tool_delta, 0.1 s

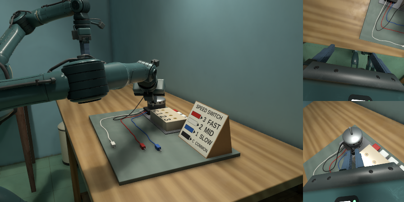R -3 256 941, 11 65 75, 99 1 -14, 11. L -285 98 1065, 0 100 0, 38 0 -93, 110. Base. Camera 354, -1 27 96, 100 3 0

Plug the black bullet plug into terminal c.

R500506500500500500489 B500500500
